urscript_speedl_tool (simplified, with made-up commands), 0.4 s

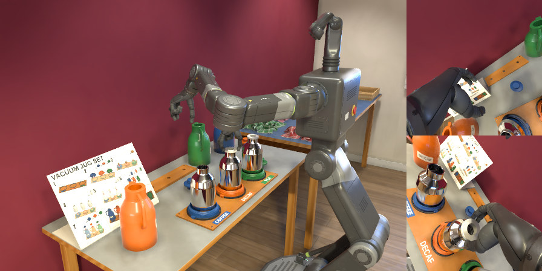R 112 581 1487, 0 100 0, -100 0 9, 52, tips 15 10 124, 24 78 126, 6 77 125, -10 42 58, -22 41 52. L -92 409 1405, 0 100 1, 81 1 -59, 67, tips 15 -6 124, 24 -88 125, 6 -88 125, -10 -41 66, -22 -39 60. Base. Camera 811, -1 33 94, 100 2 0

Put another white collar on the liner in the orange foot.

right: speedl(in_tool([0.000, 0.000, 0.000, 0.00, 0.00, 0.00]), a=5)
right: rq_move(101)
right: set_thumb([0.000, -0.016, 0.000])
right: set_index([0.001, 0.011, 0.000])
right: set_middle([0.000, 0.011, -0.001])
right: set_ring([0.000, 0.000, 0.000])
right: set_little([0.000, 0.000, 0.000])
left: speedl(in_tool([0.000, 0.000, 0.000, 0.00, 0.00, 0.00]), a=5)
left: rq_move(78)
left: set_thumb([0.000, 0.000, 0.000])
left: set_index([0.000, 0.000, 0.000])
left: set_middle([0.000, 0.000, 0.000])
left: set_ring([0.000, 0.000, 0.000])
left: set_little([0.000, 0.000, 0.000])
set_base([0.000, 0.000, 0.000])
